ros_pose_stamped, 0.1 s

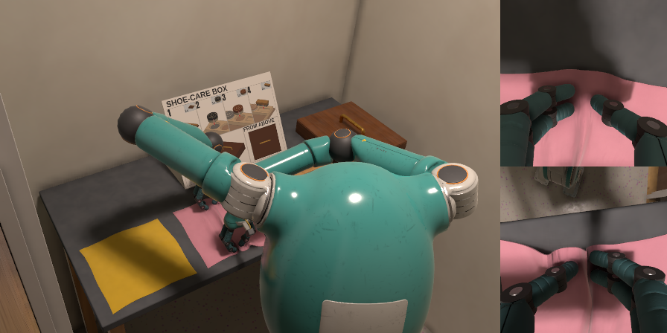R 210 241 16, -1 2 -100, -43 90 2, 12, tips 0 -14 144, 12 14 146, -12 15 146. L 389 323 16, 0 1 -100, 44 -90 -1, 17, tips 0 16 144, 12 -18 146, -12 -18 146. Base. Camera -805 304 1145, 77 -7 -63, -5 -100 5
right_pose: {position: {x: 0.2104, y: 0.2408, z: 0.0163}, orientation: {x: 0.223, y: -0.975, z: -0.011, w: 0.004}}
right_gripper: {position: 0.0118}
right_thumb: {thumb_x: 0.0000, thumb_y: -0.0144, thumb_z: 0.1444}
right_index: {index_x: 0.0115, index_y: 0.0143, index_z: 0.1460}
right_middle: {middle_x: -0.0115, middle_y: 0.0145, middle_z: 0.1460}
left_pose: {position: {x: 0.3885, y: 0.3232, z: 0.0162}, orientation: {x: -0.974, y: -0.225, z: -0.001, w: 0.007}}
left_gripper: {position: 0.0167}
left_thumb: {thumb_x: 0.0000, thumb_y: 0.0162, thumb_z: 0.1442}
left_index: {index_x: 0.0115, index_y: -0.0175, index_z: 0.1457}
left_middle: {middle_x: -0.0115, middle_y: -0.0176, middle_z: 0.1457}
base: {forward: 0.0000, left: 0.0000, turn_left: 0.000}

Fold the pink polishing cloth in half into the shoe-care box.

right_pose: {position: {x: 0.2114, y: 0.2404, z: 0.0122}, orientation: {x: 0.223, y: -0.975, z: -0.008, w: 0.004}}
right_gripper: {position: 0.0044}
right_thumb: {thumb_x: 0.0000, thumb_y: -0.0083, thumb_z: 0.1424}
right_index: {index_x: 0.0115, index_y: 0.0098, index_z: 0.1445}
right_middle: {middle_x: -0.0115, middle_y: 0.0100, middle_z: 0.1444}
left_pose: {position: {x: 0.3877, y: 0.3246, z: 0.0122}, orientation: {x: -0.974, y: -0.225, z: 0.001, w: 0.008}}
left_gripper: {position: 0.0065}
left_thumb: {thumb_x: 0.0000, thumb_y: 0.0102, thumb_z: 0.1427}
left_index: {index_x: 0.0115, index_y: -0.0119, index_z: 0.1447}
left_middle: {middle_x: -0.0115, middle_y: -0.0120, middle_z: 0.1447}
base: {forward: 0.0000, left: 0.0001, turn_left: 0.000}
